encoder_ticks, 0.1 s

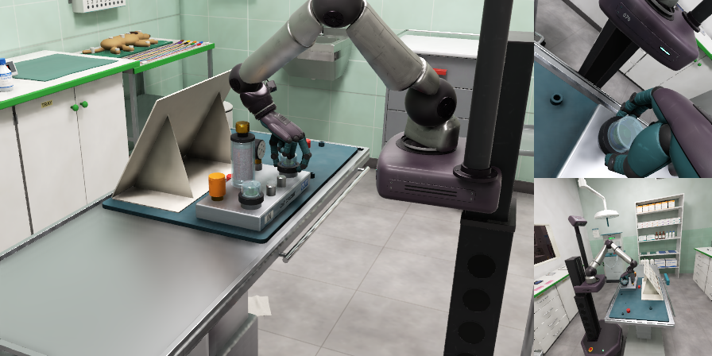R joints -46 48 -53 102 33 89 161, 386 51 82, 1 -1 -100, -100 6 -1, 48, tips 15 16 124, 24 78 125, 6 79 125, -10 41 57, -21 40 52. Torso joints 741. Base. Camera -77 1448 635, 32 -87 -37, -94 -35 0
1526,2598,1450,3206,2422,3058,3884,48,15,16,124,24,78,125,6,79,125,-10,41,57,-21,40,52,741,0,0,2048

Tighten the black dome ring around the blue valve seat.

1532,2598,1448,3206,2438,3064,3900,33,19,59,109,21,55,120,6,56,118,-10,42,56,-21,41,52,741,0,0,2048
